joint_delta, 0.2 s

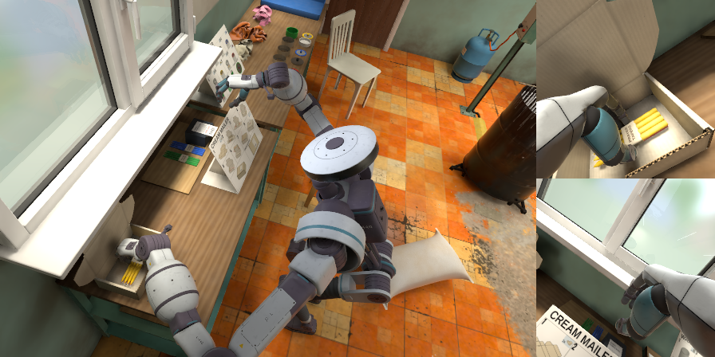R joints 90 61 -11 133 63 -91 38, 641 -298 395, 42 7 -91, 89 16 42, 31, tips 22 32 153, 30 84 155, 6 84 155. L joints 103 66 -72 112 53 -65 51, 766 329 36, 0 -1 -100, -100 -1 0, 44, tips 21 -22 153, 30 -86 155, 6 -86 155. Torso joints 272. Base. Camera 270 814 1328, 7 -64 -77, -95 -27 13

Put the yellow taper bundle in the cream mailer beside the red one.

R500500500500500500500499t500500500m500500500 L500500500499501500499503t500501500i500498500m500498500
